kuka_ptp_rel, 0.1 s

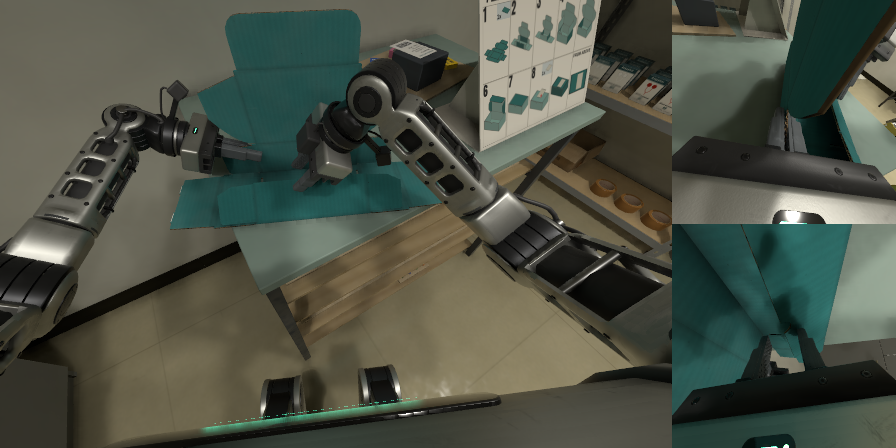R joints 45 15 -42 103 53 -88 142, 468 22 60, 23 54 -81, -96 -1 -28, 37. L joints 46 26 -28 63 -74 82 -80, 544 108 54, 2 -94 -35, -100 -1 -3, 3. Torso joints 345. Base. Head -6 54. Camera 111 -8 389, 59 -6 -81, -10 -99 0

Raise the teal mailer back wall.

R: GRIP(35.5)
L: GRIP(0.0)
